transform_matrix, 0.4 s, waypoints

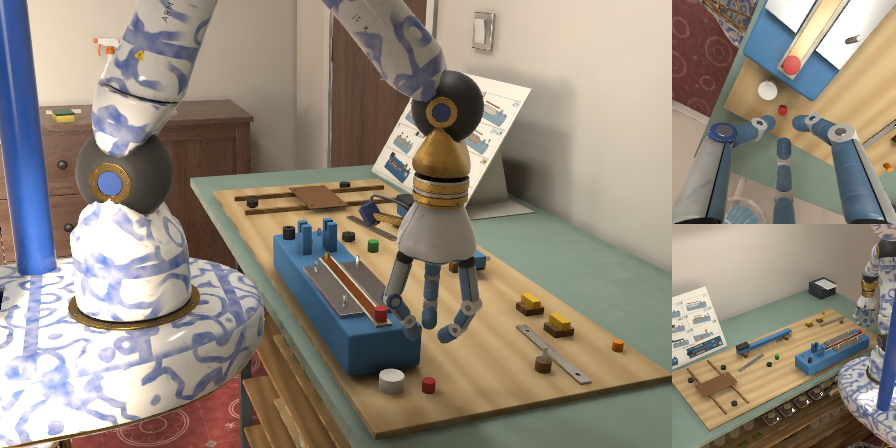R 372 -199 93, -1 1 -100, 100 6 -1, 24, tips 0 -20 147, 17 10 147, -17 10 147. Base. Camera 13 -872 470, 32 89 -32, 94 -33 2
matrix: -0.063 0.998 -0.011 0.372 0.998 0.063 0.010 -0.199 0.010 -0.010 -1.000 0.093; gripper: 0.024; thumb: 0.000 -0.020 0.147; index: 0.017 0.010 0.147; middle: -0.017 0.010 0.147
base: 0.000 0.000 0.000

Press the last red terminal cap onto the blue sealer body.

matrix: -0.089 0.996 -0.008 0.375 0.996 0.089 0.006 -0.206 0.007 -0.008 -1.000 0.062; gripper: 0.023; middle: -0.017 0.009 0.147
